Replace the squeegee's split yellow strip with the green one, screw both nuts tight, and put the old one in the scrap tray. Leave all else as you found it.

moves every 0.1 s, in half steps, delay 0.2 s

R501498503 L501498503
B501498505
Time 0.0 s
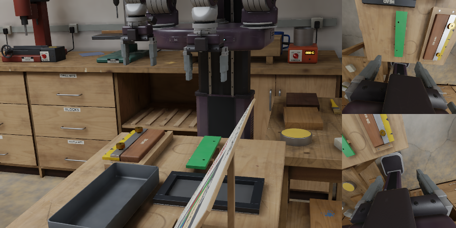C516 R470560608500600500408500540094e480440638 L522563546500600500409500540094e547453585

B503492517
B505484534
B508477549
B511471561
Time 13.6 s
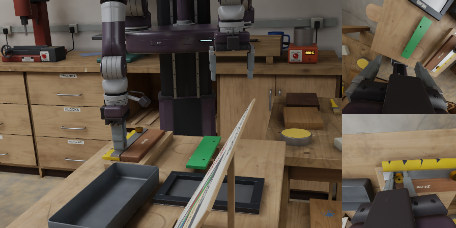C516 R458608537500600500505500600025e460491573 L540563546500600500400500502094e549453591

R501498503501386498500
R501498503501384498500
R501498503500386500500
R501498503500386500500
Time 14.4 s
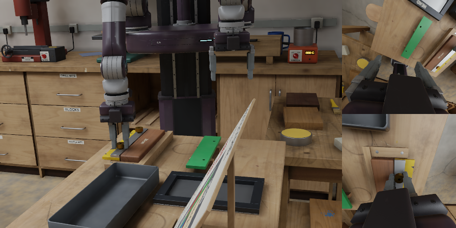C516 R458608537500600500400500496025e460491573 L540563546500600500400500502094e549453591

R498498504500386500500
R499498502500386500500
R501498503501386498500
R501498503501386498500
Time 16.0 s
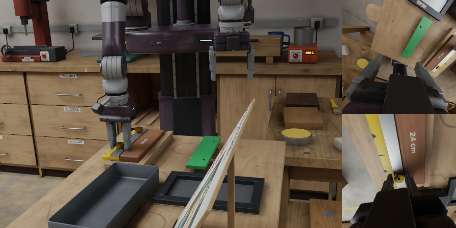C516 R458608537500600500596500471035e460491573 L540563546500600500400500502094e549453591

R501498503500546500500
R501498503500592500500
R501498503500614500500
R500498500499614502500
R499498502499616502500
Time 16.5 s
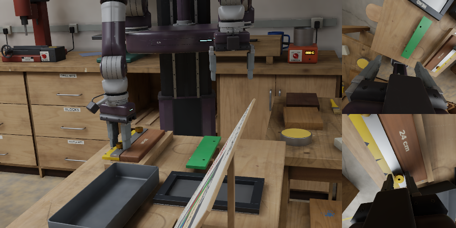C516 R458608537500600500581500442035e460491573 L540563546500600500400500502094e549453591

R501498503500616500500
R501498503500614500500
R501498503502614501500
R501498503502614501500
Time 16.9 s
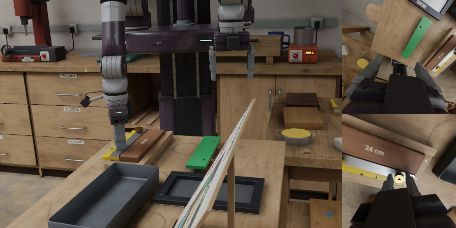C516 R458608537500600500511500401035e460491573 L540563546500600500400500502094e549453591

R502498501500614500500
R500498500499614502500
R499498502499612502500
R501498503500614500500
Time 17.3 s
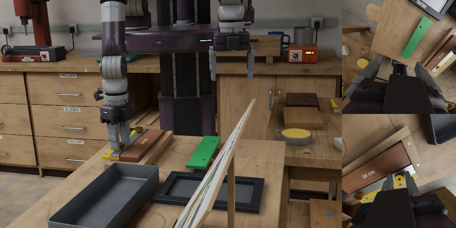C516 R458608537500600500434500425035e460491573 L540563546500600500400500502094e549453591

R501498503500614500500
R501498503502614501500
R501498503500614500500
R501498503500616500500
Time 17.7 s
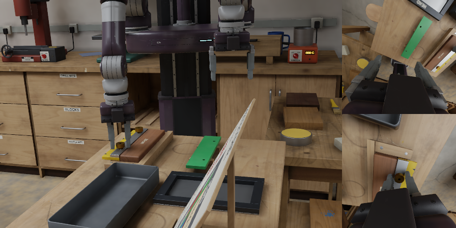C516 R458608537500600500400500498035e460491573 L540563546500600500400500502094e549453591

R499498502500614500500
R499498502500614500500
R502498501499614502500
R501498503499614502500
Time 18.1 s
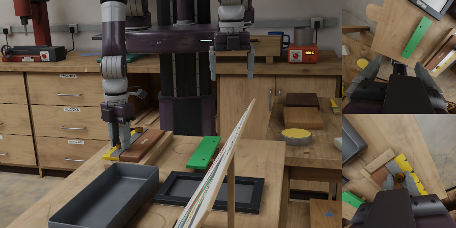C516 R458608537500600500431500572035e460491573 L540563546500600500400500502094e549453591

R501498503500614500500
R499498502500616500500
R499498502500614500500
R501498503499614502500
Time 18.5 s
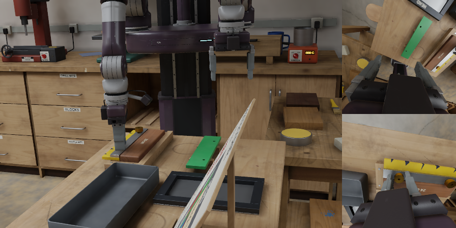C516 R458608537500600500507500600035e460491573 L540563546500600500400500502094e549453591

R502498501499606502500
R502498501500568500500
hold
hold
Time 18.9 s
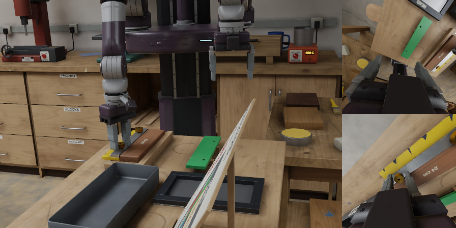C516 R458608537500600500577500563035e460491573 L540563546500600500400500502094e549453591

R499498502500500500481
hold
R501498503
hold
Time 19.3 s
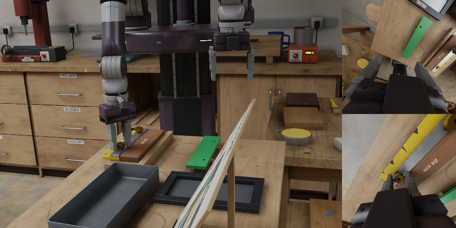C516 R458608537501600500584499554029e460491573 L540563546500600500400500502094e549453591

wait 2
R501498503500452500500
R501498503500406500500
R501498503500386500500
R501498503498388499500
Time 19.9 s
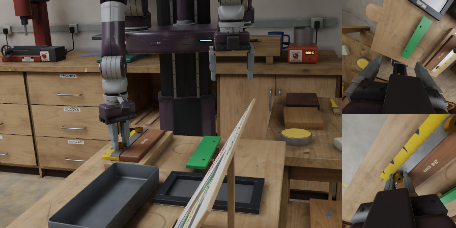C516 R458608537500600500577500563025e460491573 L540563546500600500400500502094e549453591

R501498503498388499500
R501498503500386500500
R501498503500386500500
R501498503501386498500
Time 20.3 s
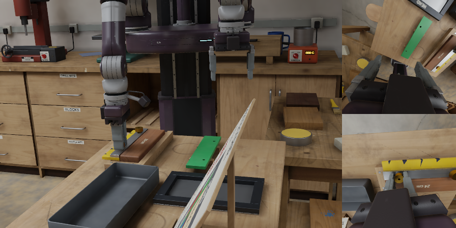C516 R458608537500600500506500600025e460491573 L540563546500600500400500502094e549453591

R501498503501386498500
R501498503500386500500
R501498503500386500500
R501498503500386500500
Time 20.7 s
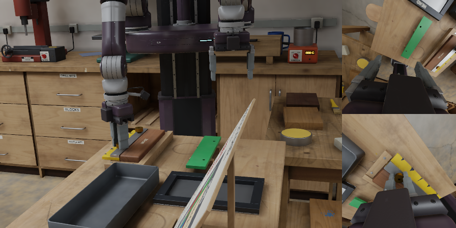C516 R458607537500600500438500578025e460491573 L540563546500600500400500502094e549453591

R501498503501386498500
R501498503501386498500
R501498503499384497500
R501498503499386497500
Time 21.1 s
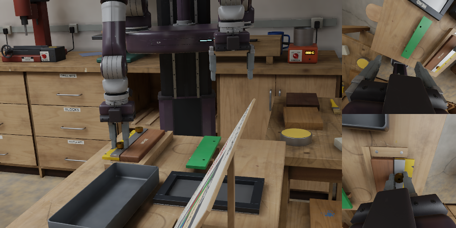C516 R458607537500600500400500497025e460491573 L540563546500600500400500502094e549453591

R501498503501388498500
R501498503500384500500
R501498503500386500500
R501498503501386498500
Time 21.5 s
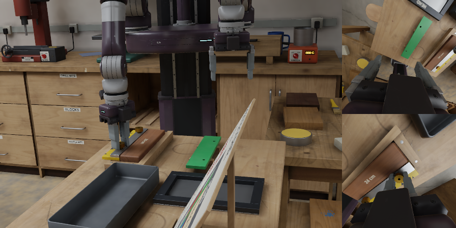C516 R458607537500600500435500424025e460491573 L540563546500600500400500502094e549453591

R501498503501386498500
R501498503501386498500
R501498503500386500500
R501498503500388500500
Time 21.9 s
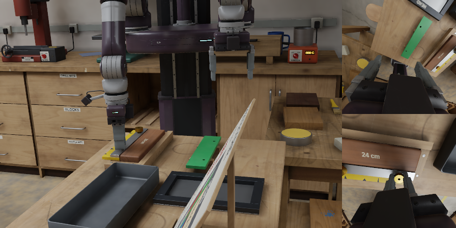C516 R458607537500600500513500401025e460491573 L540563546500600500400500502094e549453591

R501498503501384498500
R501498503501392498510
R501498503500432500500
R501498503498474499500
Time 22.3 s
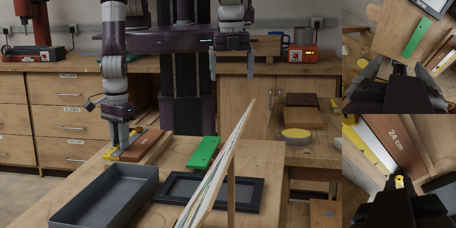C516 R458607537500600500582500442025e460491573 L540563546500600500400500502094e549453591

hold
R501498503500500500500
hold
hold
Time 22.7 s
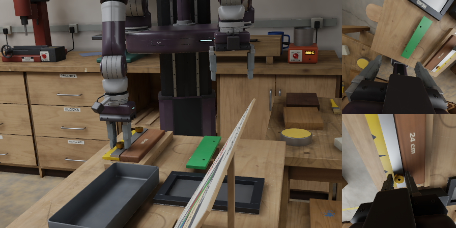C516 R458607537500600500595500470035e460490573 L540563546500600500400500502094e549453591

R500498500500546500500
R500498500500594500500
R501498503500614500500
R501498503499614502500
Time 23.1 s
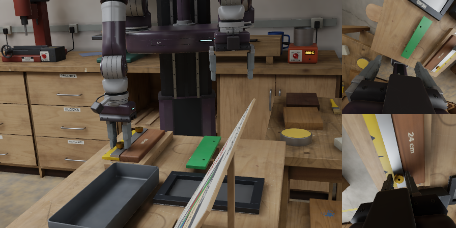C516 R458607537500600500591500459035e460491573 L540563546500600500400500502094e549453591

R501498503499614502500
R501498503500614500500
R499498502500614500500
R499498502502614501500
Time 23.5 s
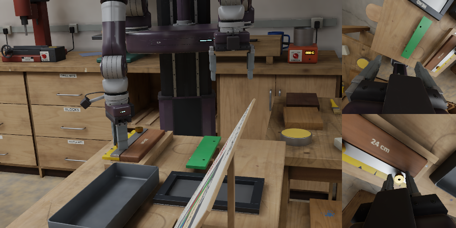C516 R458607537500600500531500405035e460490573 L540563546500600500400500502094e549453591

R501498503502616501500
R501498503500616500500
R501498503499614502500
R499498502500614500500
